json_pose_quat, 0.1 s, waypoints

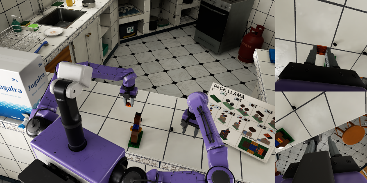R 459 -320 211, 0 0 -100, 0 -100 0, 45. L 558 93 123, 1 0 -100, 27 -96 0, 31. Base. Camera -303 -459 1084, 66 38 -65, 51 -86 2
{"right": {"position": [0.459, -0.320, 0.211], "rotation": [0.000, -1.000, -0.001, 0.002], "gripper": 0.045}, "left": {"position": [0.558, 0.093, 0.123], "rotation": [0.000, -0.991, -0.135, -0.003], "gripper": 0.031}, "base": [0.000, 0.000, 0.000]}

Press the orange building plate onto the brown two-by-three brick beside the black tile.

{"right": {"rotation": [-0.001, -1.000, -0.009, -0.001]}, "left": {"position": [0.514, 0.038, 0.185], "rotation": [0.002, -0.992, -0.127, -0.001], "gripper": 0.000}}
